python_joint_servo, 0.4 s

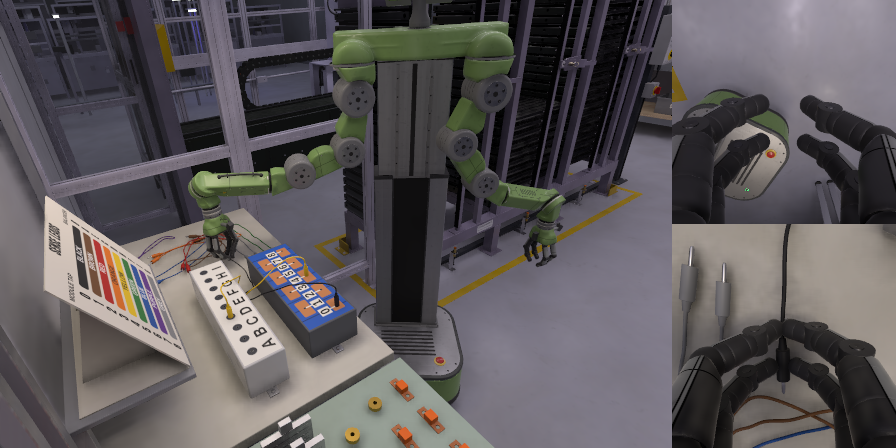R joints 72 9 50 36 51 -126 5, 252 -640 856, 8 13 -99, 85 -52 0, 0, tips 18 -7 146, 18 6 146, -18 11 147, -18 -13 147. L joints 105 -28 49 52 154 88 -103, 3 489 670, 0 1 -100, 89 47 0, 24, tips 18 20 146, 18 -20 147, -18 -20 147, -18 20 147. Torso joints 745. Base. Camera 1338 -123 1586, -87 -11 -49, -9 99 -6
right.servo_j([1.262, 0.162, 0.876, 0.631, 0.898, -2.204, 0.087])
right.gripper.move(0.000)
right.move_thumb(0.018, -0.007, 0.146)
right.move_index(0.018, 0.006, 0.146)
right.move_middle(-0.018, 0.011, 0.147)
right.move_ring(-0.018, -0.013, 0.147)
left.servo_j([1.830, -0.487, 0.864, 0.916, 2.696, 1.528, -1.793])
left.gripper.move(0.024)
left.move_thumb(0.018, 0.020, 0.146)
left.move_index(0.018, -0.020, 0.147)
left.move_middle(-0.018, -0.020, 0.147)
left.move_ring(-0.018, 0.020, 0.147)
torso.move(0.745)
base.move(0.000, 0.000, 0.000)

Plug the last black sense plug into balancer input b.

right.servo_j([1.214, 0.325, 0.720, 0.599, 0.862, -2.235, -0.357])
right.move_thumb(0.018, -0.005, 0.145)
right.move_index(0.018, 0.003, 0.145)
right.move_middle(-0.018, 0.005, 0.144)
right.move_ring(-0.018, -0.008, 0.144)
left.gripper.move(0.023)
left.move_ring(-0.018, 0.019, 0.147)
